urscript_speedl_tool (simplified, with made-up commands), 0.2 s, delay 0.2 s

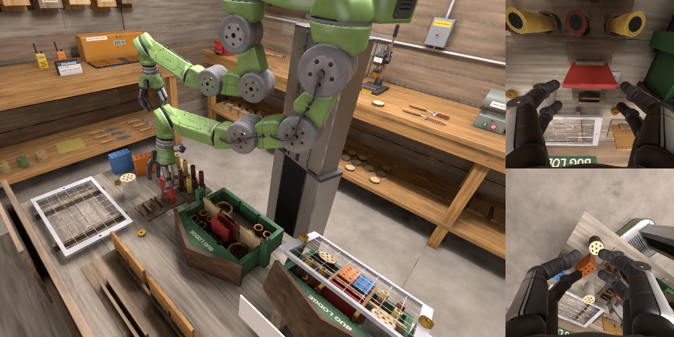R -388 518 1154, 1 100 0, 99 -1 -13, 25, tips 18 -21 146, 18 21 147, -18 21 147, -18 -20 147. L -295 676 842, -14 98 -15, 73 -1 -69, 90, tips 18 53 146, 18 -53 147, -18 -53 147, -18 53 147. Base. Camera 1581, 4 57 82, 100 -7 0

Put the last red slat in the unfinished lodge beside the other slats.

right: speedl(in_tool([0.000, 0.000, 0.000, 0.00, 0.00, 0.00]), a=5)
right: rq_move(204)
right: set_thumb([0.000, 0.000, 0.000])
right: set_index([0.000, 0.000, 0.000])
right: set_middle([0.000, 0.000, 0.000])
right: set_ring([0.000, 0.000, 0.000])
left: speedl(in_tool([0.002, 0.002, 0.001, 0.00, 0.00, 0.00]), a=5)
left: rq_move(76)
left: set_thumb([0.000, -0.013, 0.000])
left: set_index([0.000, 0.006, 0.000])
left: set_middle([0.000, 0.008, 0.000])
left: set_ring([0.000, -0.008, 0.000])
set_base([0.000, 0.000, 0.00])
